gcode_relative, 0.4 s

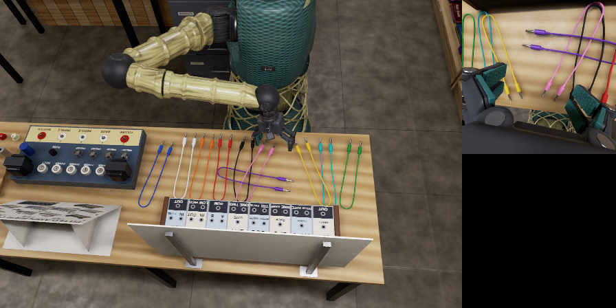R 568 41 972, 17 16 -97, -25 -95 -20, 112. Base. Camera 1233 19 2160, -46 -10 -88, -8 99 -7

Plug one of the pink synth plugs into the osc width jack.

G91 G1 X-32.3 Y-34.5 Z-13.7 A-6.3 B7.8 C-3.9 S112.0
